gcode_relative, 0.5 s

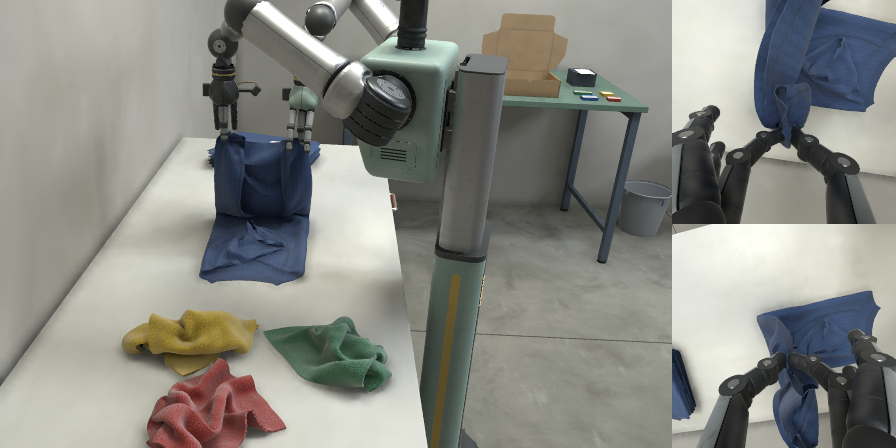R 342 -146 1073, -1 0 -100, -14 99 0, 0, tips 0 -5 145, 23 78 145, 0 12 144, -23 77 145. L 544 -92 1077, 0 0 -100, -36 93 0, 1, tips 0 14 145, 23 -78 145, 0 -4 147, -23 -78 145. Base. Camera -193 1538 1625, 23 -88 -41, -96 -27 5

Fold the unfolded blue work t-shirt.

T1 G91 G1 X0.1 Y-0.5 Z-0.1
T2 G91 G1 X0.1 Y-0.5 Z-0.1 A0.0 B0.0 C0.0 S0.0
